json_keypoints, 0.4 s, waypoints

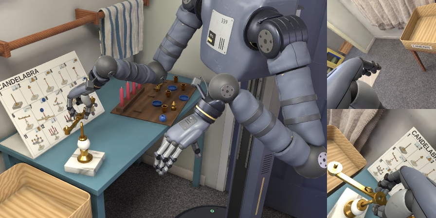R 547 -186 224, 0 0 -100, 80 -60 0, 21, tips 15 27 124, 24 63 125, 5 64 125, -10 43 56, -22 42 51. L 387 278 312, 0 0 -100, -100 0 0, 96, tips 15 12 123, 21 -106 124, 4 -106 125, -13 -107 122, -28 -104 102. Base. Camera 735 935 882, -36 -79 -49, -91 40 3
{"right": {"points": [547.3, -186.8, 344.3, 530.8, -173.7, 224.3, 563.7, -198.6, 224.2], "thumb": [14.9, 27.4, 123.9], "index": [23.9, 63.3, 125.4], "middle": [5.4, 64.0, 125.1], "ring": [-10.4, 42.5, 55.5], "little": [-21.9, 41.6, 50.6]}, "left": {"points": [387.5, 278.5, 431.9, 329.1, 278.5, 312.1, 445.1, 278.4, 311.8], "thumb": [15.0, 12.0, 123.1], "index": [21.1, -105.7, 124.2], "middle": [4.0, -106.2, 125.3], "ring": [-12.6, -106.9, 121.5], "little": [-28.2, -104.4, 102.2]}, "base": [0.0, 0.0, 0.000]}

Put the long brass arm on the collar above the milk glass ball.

{"right": {"points": [546.6, -185.6, 323.0, 535.6, -176.6, 203.1, 556.6, -193.1, 202.9], "thumb": [17.1, 54.0, 114.9], "index": [21.6, 49.8, 121.0], "middle": [5.2, 51.2, 119.6], "ring": [-10.6, 42.8, 55.2], "little": [-21.5, 41.6, 50.6]}, "left": {"points": [386.9, 278.7, 432.1, 328.7, 278.6, 312.2, 444.7, 278.6, 312.0]}}
